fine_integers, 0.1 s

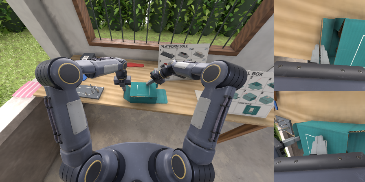R 563 -86 91, 5 67 -74, -3 -74 -67, 0. L 521 91 74, 0 -3 -100, -4 -100 3, 2. Base. Head 0 51. Camera 48 -1 634, 63 0 -77, 0 -100 0
56338,-8601,9096,-24001,605,-414,0,52146,9062,7423,31120,-608,21,178,0,0,0,-43,8838

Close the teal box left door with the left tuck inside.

56173,-8363,8332,-24063,627,-279,11,52234,9990,5954,32344,-633,-23,0,3,10,4,-66,8830
